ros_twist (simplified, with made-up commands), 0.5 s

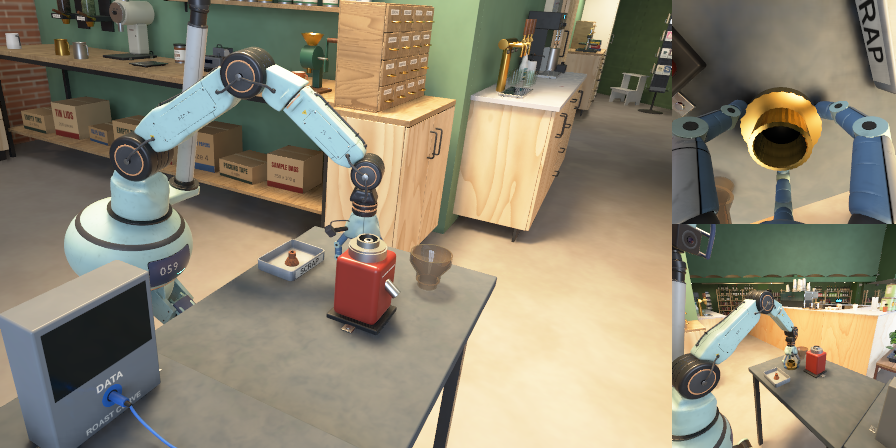R 525 158 20, 0 -1 -100, -47 88 -1, 85, tips 0 -53 147, 42 23 146, -44 24 146. Base. Camera 1003 -848 626, -44 80 -40, 86 50 5

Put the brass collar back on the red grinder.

twist: {linear: {x: 0.015, y: -0.025, z: 0.190}, angular: {x: 0.01, y: 0.00, z: 0.15}}
gripper: {position: 0.070}
thumb: {thumb_x: 0.000, thumb_y: 0.000, thumb_z: 0.000}
index: {index_x: 0.000, index_y: 0.000, index_z: 0.000}
middle: {middle_x: 0.000, middle_y: 0.000, middle_z: 0.000}
cmd_vel: {linear: {x: 0.000, y: 0.000}, angular: {z: 0.000}}
